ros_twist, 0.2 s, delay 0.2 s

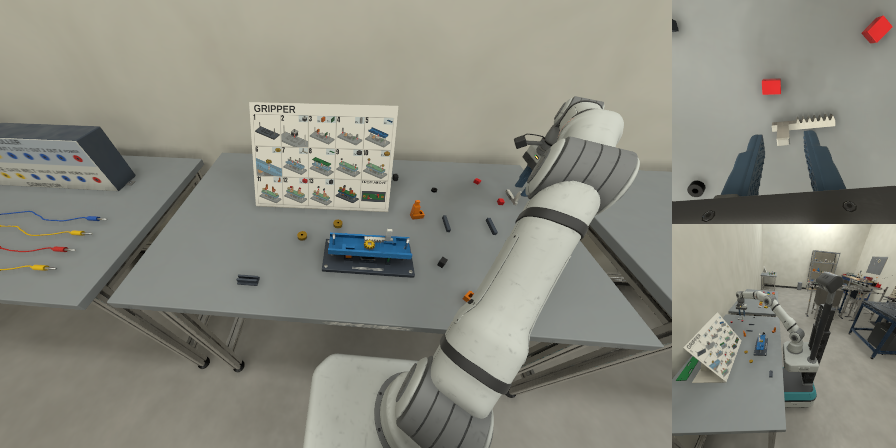R 635 -373 60, 1 1 -100, 100 -3 1, 34. Base. Camera 3 156 524, 68 6 -73, 8 -100 0

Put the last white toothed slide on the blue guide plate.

twist: {linear: {x: 0.002, y: -0.001, z: -0.067}, angular: {x: 0.00, y: 0.00, z: 0.00}}
gripper: {position: 0.034}
cmd_vel: {linear: {x: 0.000, y: 0.000}, angular: {z: 0.00}}
